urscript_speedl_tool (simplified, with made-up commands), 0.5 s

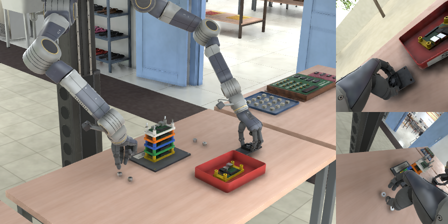R -157 834 1605, 0 100 0, 28 0 96, 24, tips 15 28 124, 23 66 125, 6 66 125, -10 40 66, -21 39 59. L 330 854 1810, 0 100 0, -72 0 69, 35, tips 15 -22 124, 24 -71 125, 6 -72 125, -10 -40 60, -21 -39 54. Base. Camera 1686, 0 37 93, 100 -1 0

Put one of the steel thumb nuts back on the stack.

right: speedl(in_tool([0.000, 0.000, 0.000, 0.00, 0.00, 0.00]), a=5)
right: rq_move(192)
right: set_thumb([0.000, 0.000, 0.000])
right: set_index([0.000, 0.000, 0.000])
right: set_middle([0.000, 0.000, 0.000])
right: set_ring([0.000, 0.000, 0.000])
right: set_little([0.000, 0.000, 0.000])
left: speedl(in_tool([0.091, 0.072, -0.134, 0.00, 0.00, 0.00]), a=5)
left: rq_move(202)
left: set_thumb([0.000, 0.000, 0.000])
left: set_index([0.000, 0.000, 0.000])
left: set_middle([0.000, 0.000, 0.000])
left: set_ring([-0.002, -0.001, -0.006])
left: set_little([0.000, -0.001, -0.002])
set_base([0.000, 0.000, 0.000])
